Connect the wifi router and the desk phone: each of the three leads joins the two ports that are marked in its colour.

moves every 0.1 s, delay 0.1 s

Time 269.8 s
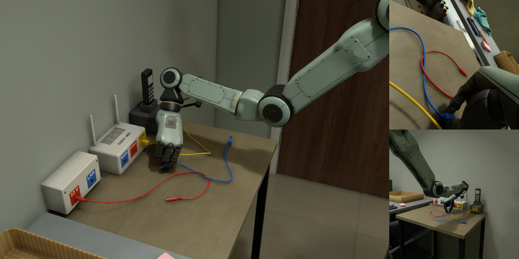C532 R478703521475597497513500401000t517545648i526568651m508554576r487552568e559647513

Rt505511497i500488496m500500499r500500499
Rt505513496i500486495
Rt502508498i501492498
Rt499502500i501499500m500500501r500500501
R500499500t499500500i501500500r500500501
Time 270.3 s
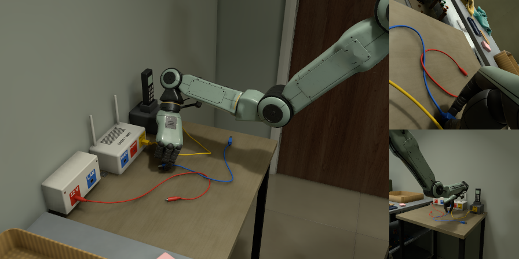C532 R478703521475597497513500401000t518543649i522568651m508554575r487552567e560647513

R500499500i501501499
R500494500500501500500t500500499i501501499
R502484500500502499500t500500499i501501500
R502481500501505496500t500496499i500504500
R501486499503509493500t502492500i499507500m500499506r500498505
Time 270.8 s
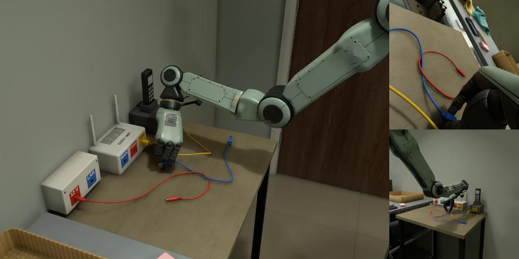C532 R478701522475597497512500401001t516542649i523571650m508554576r487552568e560647513

R500492498504512491500t502494500i498506499m500498509r500497508
R500495499504514490500i498503500m500498509r500497508
R500495499504515490500t501500500m500500503r500499506
R500496499505516491500m500500503r500499504
R500497499505516491500m500500503r500500503
